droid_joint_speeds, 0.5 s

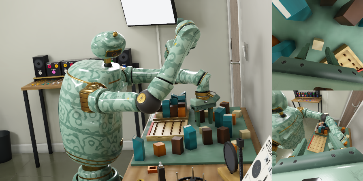R joints 105 34 -31 78 -97 135 -94, 479 -161 419, -31 83 -47, 90 41 14, 75. L joints 103 1 -83 67 124 -118 47, 576 -31 67, 0 0 -100, -85 -52 0, 54. Torso joints 186. Base. Camera 608 -1713 638, -19 95 -23, 98 17 -10

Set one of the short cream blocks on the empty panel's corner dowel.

[0.08, 0.08, -0.54, -0.08, -0.46, -0.15, -0.29, 0.48, 0.00, 0.00, 0.00, 0.00, 0.00, 0.00, 0.00, 0.51, 0.000, 0.000, 0.000, 0.000]
